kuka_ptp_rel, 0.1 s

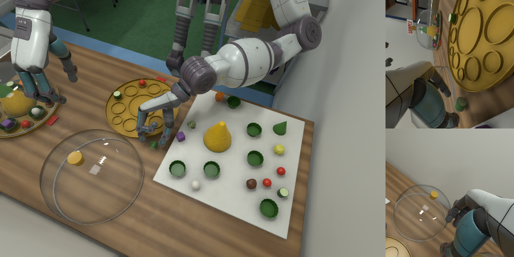R joints 89 28 -55 96 -140 88 -134, 840 -54 237, 0 0 -100, 100 9 0, 48, tips 21 24 153, 34 92 155, 9 92 154. L joints 60 41 -45 101 48 -41 -55, 817 151 47, 72 11 -68, -16 99 0, 25, tips 22 -27 153, 22 -89 155, 9 -54 93. Torso joints 464. Base. Camera 1049 360 624, -47 -15 -87, -35 94 3

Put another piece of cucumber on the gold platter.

R: GRIP(48.2)
L: PTP_REL {A1 -0.20, A2 -0.07, A3 -0.09, A4 -0.26, A5 -0.08, A6 0.36, A7 -0.16}
